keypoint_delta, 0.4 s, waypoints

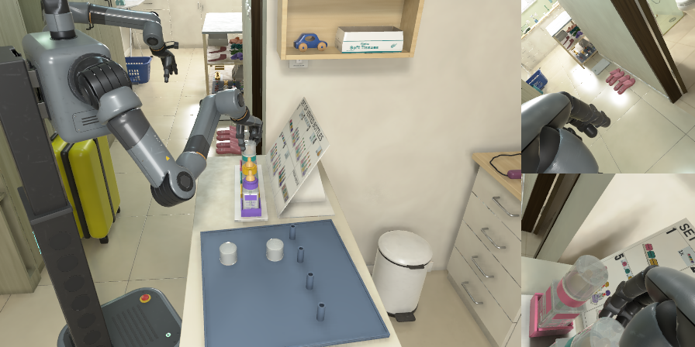R -41 618 1256, 2 100 0, 57 -2 82, 40, tips 17 17 123, 26 73 124, 6 74 124, -14 43 56. L -394 508 1706, 1 100 0, -6 0 -100, 96, tips 17 13 122, 29 -106 123, 6 -107 125, -18 -107 121. Camera 1627, 0 51 86, 100 0 0

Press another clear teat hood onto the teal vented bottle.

R502500500497500497502500504t500497500i500503500m500503501r500500500 L501501501500499499500500499
